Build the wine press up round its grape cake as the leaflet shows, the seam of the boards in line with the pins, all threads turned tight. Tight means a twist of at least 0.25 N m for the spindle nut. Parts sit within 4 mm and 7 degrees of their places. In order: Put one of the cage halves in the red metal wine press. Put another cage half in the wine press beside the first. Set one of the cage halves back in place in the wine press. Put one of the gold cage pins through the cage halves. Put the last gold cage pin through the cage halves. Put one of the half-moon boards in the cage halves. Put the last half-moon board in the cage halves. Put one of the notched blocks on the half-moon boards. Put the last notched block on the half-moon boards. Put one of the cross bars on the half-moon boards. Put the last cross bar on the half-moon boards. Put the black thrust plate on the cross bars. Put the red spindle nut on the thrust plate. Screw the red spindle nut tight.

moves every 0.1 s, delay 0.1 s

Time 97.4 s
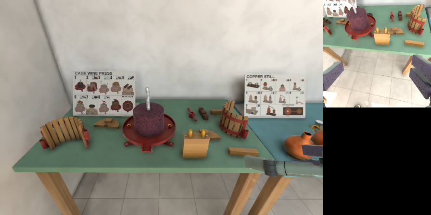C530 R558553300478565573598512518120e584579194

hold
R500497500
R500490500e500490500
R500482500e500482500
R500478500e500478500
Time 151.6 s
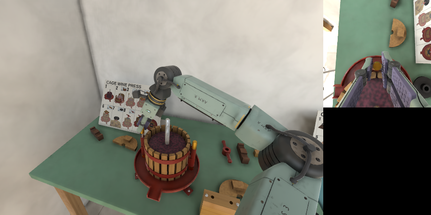C530 R485594376458590514531500595017e573562308

R500511500
hold
R500501500
hold
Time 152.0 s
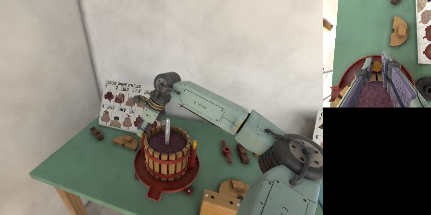C530 R485598376458590514531500595017e574565308

hold
R500500500500500500515
hold
hold
hold
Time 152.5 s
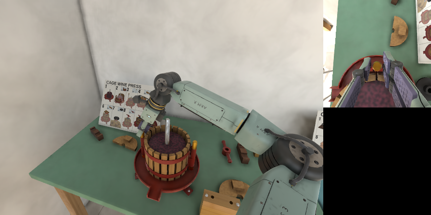C530 R485598376458590514531500595028e574565308

hold
hold
R501497500
R503492499
R506483498
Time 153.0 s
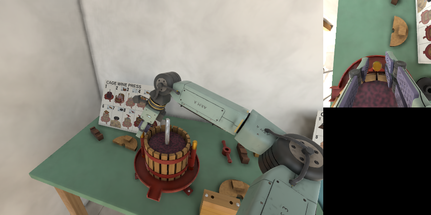C530 R485598376458590514531500595032e574565308

R508474497
R508469495499500499500
R507468492498500497500
R509472485499500496500
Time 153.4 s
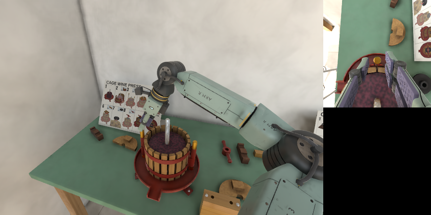C530 R488588375459590513531500595032e574560306

R513480477499499495500
R519489467498499494500
R524498459497499493500
R527505454496498491500
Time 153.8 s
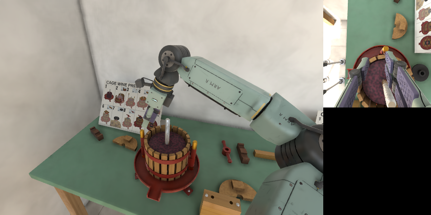C530 R494578364466593511530499595032e577553300

R529510451496498489500
R531514452496498488500
R534517455496498487500
R535517464496498488526
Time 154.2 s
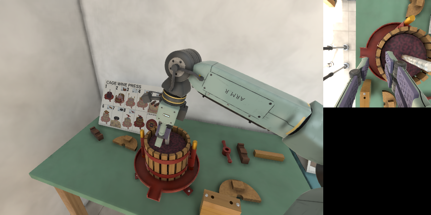C530 R505581346478597507528499596032e585550285

R539517471495497488500
R542517480495498488500
R544517488496498488500
R544516497497498489500
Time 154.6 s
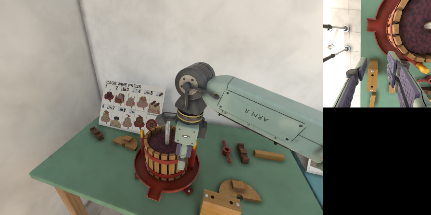C530 R523589331498600501525500597044e591551273

R548516505497498488500
R549515512497498487500e499489489
R552516518497498487500e495482492
R552518522497498487500e496490499
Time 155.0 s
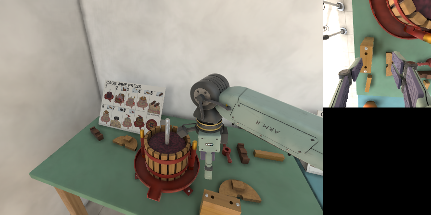C530 R544596332515599497522500598058e593551267

R552522524498498488500
R547526522499498489500
R540529519499498490500
R532533516499498492500
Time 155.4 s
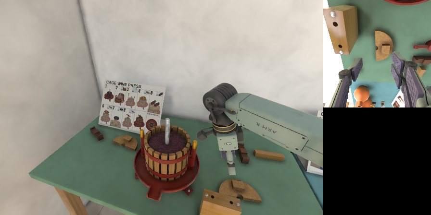C530 R566605341532595493520501598058e592550268

R522535511500499494500
R513531506501499495500
R506523504
R501513502
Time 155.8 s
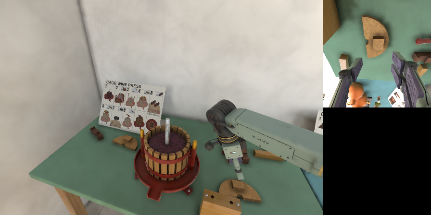C530 R576618346540591492518501598058e593555271

R500505501
hold
hold
R501506500
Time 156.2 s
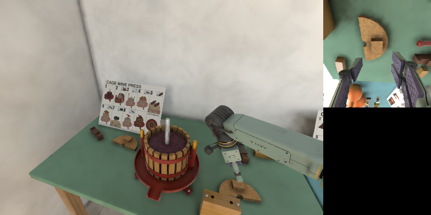C530 R577623347541591493518500598058e593556272

R503513499
R506523499499500500500
R508529499
R508529498
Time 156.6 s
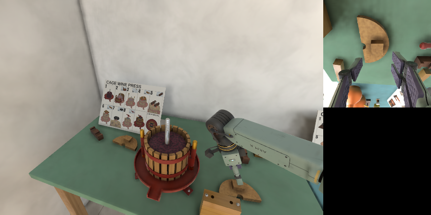C530 R578628346541591492518500598058e594559272

R507523498500499499492
R505517499
R504513500501500500500
R502507500
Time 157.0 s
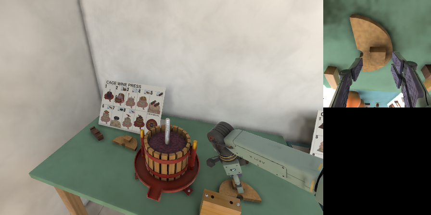C530 R581639346542590492517501599055e595564272

hold
R500500500
R500500500500500500460
R500500500500500500460
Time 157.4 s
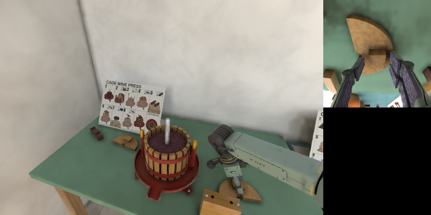C530 R582641346542590493517500598050e595565271

R500500500500500500460
R500500500500500500460
hold
hold
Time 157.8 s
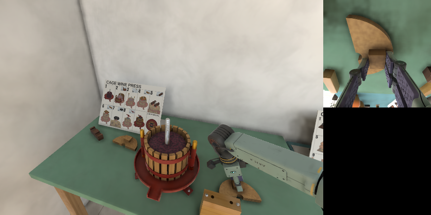C530 R582641346542590493517500598032e595565271

R500499500
R500496500
R500490500
R500483500
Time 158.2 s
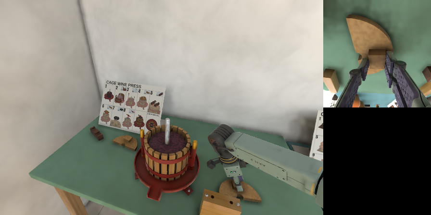C530 R582640346542590493517500598032e595564271

R500478500
R500481500e499494498
R500487500
hold
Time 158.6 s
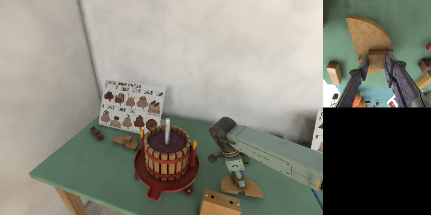C530 R582632346542591493517500599032e595561270

R500498500
hold
hold
R500494500500502500500
R500488500500505500500
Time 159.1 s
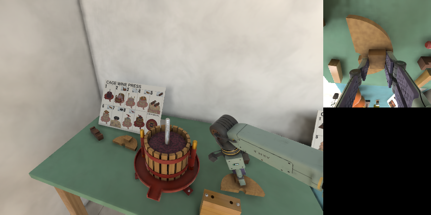C530 R582631346542590493517500598032e595560270

R499478499500511500500
R497469498499517500500
R494463496499523500500
R491460495500529500500
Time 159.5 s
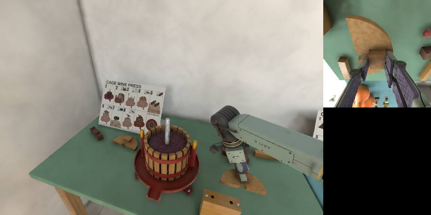C530 R581622345540591486533500594032e593556272

R488464493500531500500
R486468492499532500500
R483472491499532499500
R480475490500532499500
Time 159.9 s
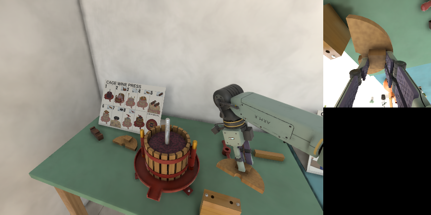C530 R577608343531591472567500574032e589549276

R479480489500532500500
R478484488500532501500
R477487488500533500500
R476489488500533500500
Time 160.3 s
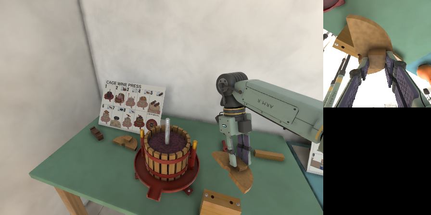C530 R567597337512591460596500528032e587544276

R475491489500532501500
R475492490500532501500
R473492491499533501500e505500486
R473491493500532501500e510510487
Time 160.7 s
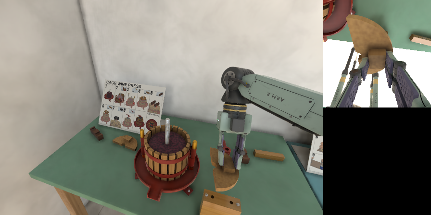C530 R556592333491591459598500478032e586539271

R473492497500532500500e510511487
R472491499500533500500e509511488
R472491501500532501500e508511489
R472491503500532501500e507510489
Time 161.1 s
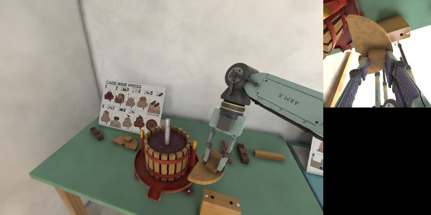C530 R543588331473591468575499434032e589543265

R472491506500532501500e506511492
R471490509500533501500e506513496
R470490513500533500500e505510499
R469490516500532500500e503509506
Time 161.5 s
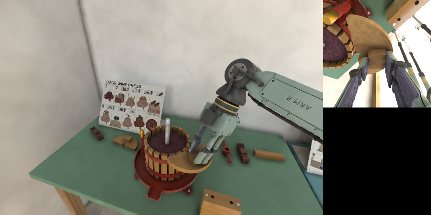C530 R531584333461591485535500406032e592547262

R465489519500532501500e499503511
R465489520501530501500e496498514
R466491519501525500500e492490514
R470494517501519500500e489483512
